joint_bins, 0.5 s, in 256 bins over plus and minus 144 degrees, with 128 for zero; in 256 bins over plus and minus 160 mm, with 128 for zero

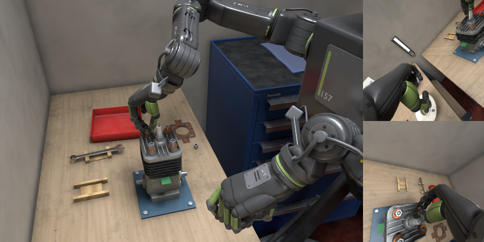R joints 105 44 -106 112 66 -94 112, 494 -229 205, -3 4 -100, 70 -71 -5, 5, tips 15 35 124, 23 56 125, 6 55 124, -10 42 56, -22 42 51. L joints 99 54 -92 128 67 -68 57, 435 136 233, 0 0 -100, -92 39 0, 18, tips 17 -23 106, 17 -70 108, 6 -44 74, -10 -40 66, -21 -39 60. Torso joints 432. Base. Camera 666 440 706, -31 -76 -57, -93 38 0

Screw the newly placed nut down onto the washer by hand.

133 111 115 106 156 118 167 0 127 129 128 128 128 128 128 128 128 128 128 128 128 128 128 128 128 128 128 128 128 128 49 128 128 128 128 128 128 128 128 128 128 128 128 128 128 128 128 128 128 128
